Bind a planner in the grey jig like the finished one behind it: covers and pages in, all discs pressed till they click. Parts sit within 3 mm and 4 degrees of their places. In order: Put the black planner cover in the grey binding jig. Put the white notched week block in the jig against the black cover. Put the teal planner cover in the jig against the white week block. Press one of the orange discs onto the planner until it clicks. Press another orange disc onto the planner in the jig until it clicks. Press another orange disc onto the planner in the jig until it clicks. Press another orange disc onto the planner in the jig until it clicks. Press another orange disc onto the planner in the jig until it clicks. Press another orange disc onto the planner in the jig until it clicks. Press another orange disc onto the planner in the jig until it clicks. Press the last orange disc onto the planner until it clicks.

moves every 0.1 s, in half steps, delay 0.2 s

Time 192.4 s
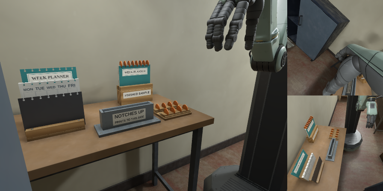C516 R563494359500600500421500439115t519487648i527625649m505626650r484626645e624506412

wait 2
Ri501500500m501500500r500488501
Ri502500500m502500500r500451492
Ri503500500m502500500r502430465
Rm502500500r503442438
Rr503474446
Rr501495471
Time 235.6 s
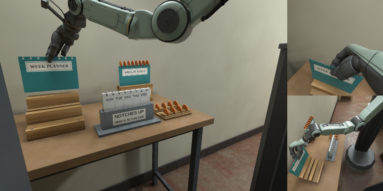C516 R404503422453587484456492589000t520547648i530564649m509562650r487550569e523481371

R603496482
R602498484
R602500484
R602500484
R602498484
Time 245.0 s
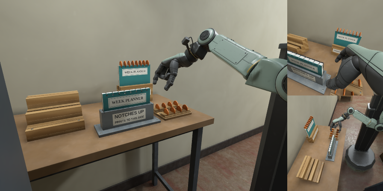C516 R523535429455588484452491587047t520510649i520601650m507552590r487548580e592515336

R582544537501504493500t500501500i499500500m501500500r500501500
R580546538i500501500m500500501r500500501
R574546536502502495500i500503500
R559550528
R539552519500502496500
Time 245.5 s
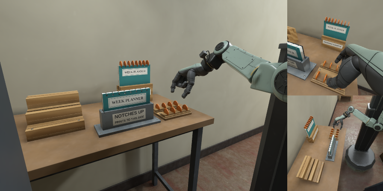C516 R546547440458590486453492588043t520513649i519598650m508552589r487549579e592515339

R518544509
R505530502
R500516500
hold
hold
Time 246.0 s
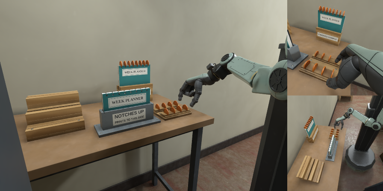C516 R555559445460591486454493588044t520512649i519599650m508552590r487548580e592515342

hold
R500514500t500504500i500497500
R500528500t500507500i500493500
R500528500t500510500i500490500
R500520500t500511500i500490500
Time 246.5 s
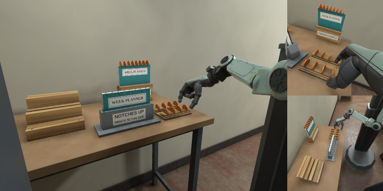C516 R555562444461591486454493588042t520514649i519598650m508552590r487548580e592515342

R500512500t500511500i501489500
Rt500510500i501489500
Rt500508500i500494500
Rt500499500i500498500
Rt500502499i500495499m500500499r500500499
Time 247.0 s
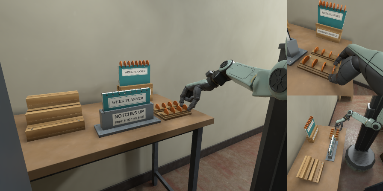C516 R555566445460591487454493589019t520529649i520583651m508552590r487548580e592515342

Rt501506498i501491498m500500496r500500497
R500496500t501510497i501489497r500500496
R500482500t501509498m500500496r500500496
R497462499t500511498i501489498m500500496r500500496
R486442494m500500496r500500497
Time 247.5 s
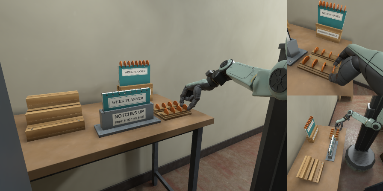C516 R555565445461591487454493589018t520529648i520580650m508552586r487548577e592515342

R470428486t501511498m500500496r500500497
R448428473m500500496r500501497
R427436463
R419440460501498502500m500500496r500501497
R418440458
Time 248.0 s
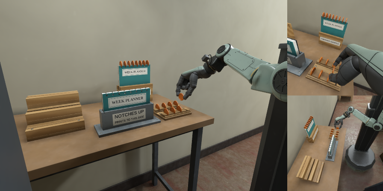C516 R546548440461591487454493589018t519530648i520581650m508552580r487549571e592515339

R418440458501500502500
R419440460502500504500m500502499r500501498
R417446459
R413452457
R410458456501500502500
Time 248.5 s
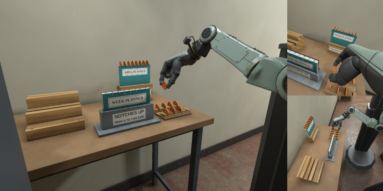C516 R524532429460591488454491588018t519530648i520581650m508553576r487550568e592515336

R408466455
R406474451501498502500
R406480451502498504500
R404488452
R404492452
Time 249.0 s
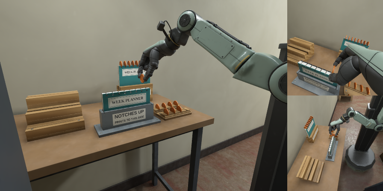C516 R498522416460591489454490588018t519530648i520581650m508554576r487551567e590515340

R403494450501500502500
R407498453
R422514461
R444532473501498502500
R470538484
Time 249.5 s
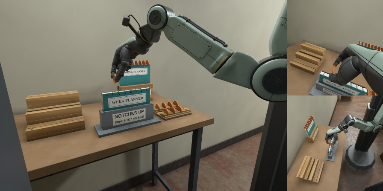C516 R472521403459591490454489588018t520530648i520581650m508554576r487551567e580514345

R490532494
R500518500
hold
hold
hold
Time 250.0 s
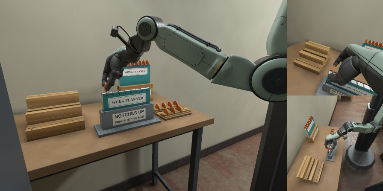C516 R465528400459590490454488588018t520530648i520581650m508554576r487551567e578514345

R502506499
R502514499499502503500
R502518499
R500518500500500500500
R500514500
